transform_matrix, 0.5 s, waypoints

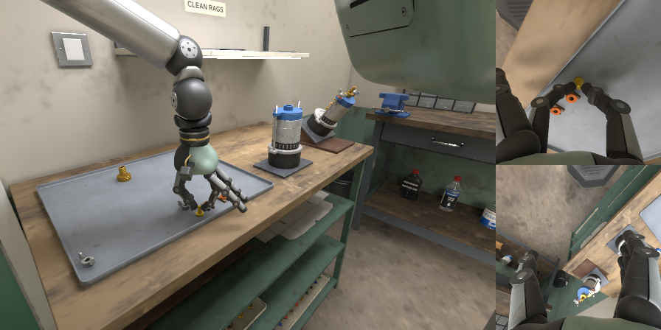R 449 -183 362, 0 0 -100, 0 100 0, 126, tips 0 -75 145, 23 74 147, 0 74 147, -23 74 147. L 328 317 34, -1 0 -100, 11 99 0, 8, tips 0 14 145, 23 -103 129, 0 -11 147, -23 -100 131. Base. Camera -153 219 343, 92 -2 -40, -2 -100 2
right matrix: -1.000 0.000 -0.002 0.449 0.000 1.000 0.001 -0.183 0.002 0.001 -1.000 0.362; gripper: 0.126; thumb: 0.000 -0.075 0.145; index: 0.023 0.074 0.147; middle: 0.000 0.074 0.147; ring: -0.023 0.074 0.147
left matrix: -0.994 0.113 -0.009 0.328 0.113 0.994 0.003 0.317 0.009 0.002 -1.000 0.034; gripper: 0.008; thumb: 0.000 0.014 0.145; index: 0.023 -0.103 0.129; middle: 0.000 -0.011 0.147; ring: -0.023 -0.100 0.131
base: 0.000 0.000 0.000

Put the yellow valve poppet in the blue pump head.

right matrix: -1.000 0.000 -0.001 0.449 0.000 1.000 0.001 -0.183 0.001 0.001 -1.000 0.362
left gripper: 0.000; thumb: 0.000 0.007 0.143; index: 0.023 -0.096 0.134; middle: 0.000 -0.002 0.143; ring: -0.023 -0.096 0.135
